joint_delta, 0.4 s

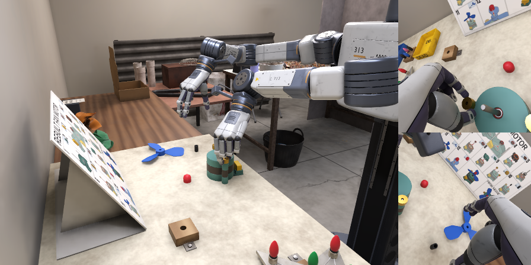R joints 70 64 -63 105 72 -65 20, 581 -290 161, 1 0 -100, 94 34 1, 96, tips 15 -11 124, 23 104 125, 7 104 126, -10 40 66, -21 38 59. L joints 89 0 -101 79 56 -93 112, 590 -59 84, 0 0 -100, -86 -51 0, 11, tips 15 -28 124, 15 -64 126, 7 -44 74, -10 -40 66, -22 -39 59. Torso joints 665. Base. Camera 942 578 462, -36 -85 -38, -92 40 -2

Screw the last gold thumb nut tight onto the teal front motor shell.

R500501501500501500500500t500500500i500500500m500500500r500500500l500500500 L503517498524488528461489t501494499i501508498m500500499r500499499l501500499 B500500500
